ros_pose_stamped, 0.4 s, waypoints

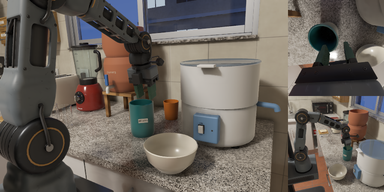R 473 -28 171, 19 0 -98, 0 -100 0, 42. Camera -149 -424 340, 81 53 -23, 53 -84 -5
pose: {position: {x: 0.4726, y: -0.0283, z: 0.1707}, orientation: {x: -0.996, y: 0.002, z: -0.095, w: 0.002}}
gripper: {position: 0.0423}

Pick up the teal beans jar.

pose: {position: {x: 0.4925, y: -0.0330, z: 0.1195}, orientation: {x: -0.995, y: 0.002, z: -0.095, w: 0.002}}
